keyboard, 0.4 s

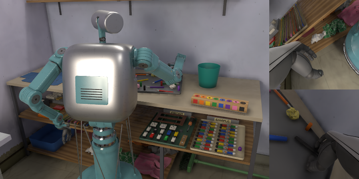R 280 696 1897, -7 100 -1, -9 0 100, 20, tips 17 23 106, 17 71 107, 6 44 74. L -513 978 1488, -5 97 -25, -19 -26 -95, 46, tips 15 -16 124, 21 -77 125, 4 -77 125. Base. Camera 1456, -1 38 93, 100 4 0

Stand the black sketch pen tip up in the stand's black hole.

R> x8 thumb 1 2 0 index 1 -7 0
